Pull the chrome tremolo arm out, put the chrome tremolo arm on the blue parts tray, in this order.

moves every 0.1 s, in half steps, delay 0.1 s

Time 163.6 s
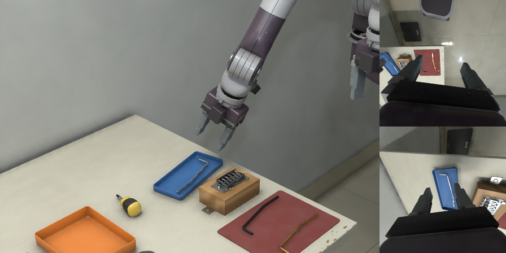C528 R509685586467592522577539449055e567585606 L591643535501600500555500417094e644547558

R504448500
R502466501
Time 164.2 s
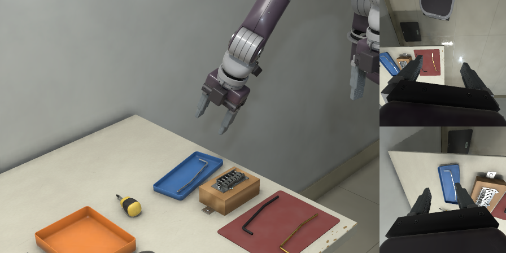C528 R509678586467592522577539450060e569580607 L591643535501600500555500417094e644548558

hold
hold
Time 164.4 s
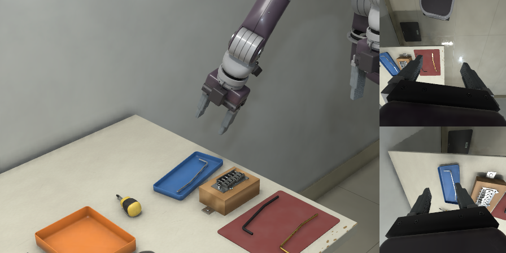C528 R509678586467592522577539450060e569580607 L591643535501600500555500417094e644547558

hold
hold
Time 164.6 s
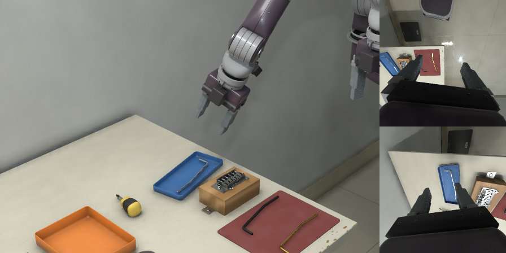C528 R509678586467592522577539450060e569580607 L591643535501600500555500417094e644547558

hold
hold
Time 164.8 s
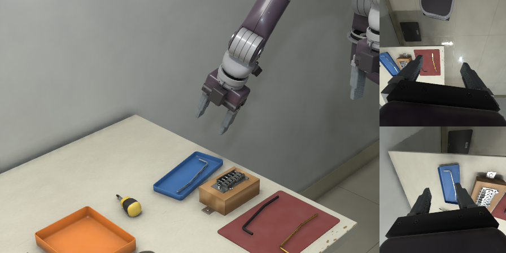C528 R509678586467592522577539450060e569580607 L591643535501600500555500417094e644547558

done
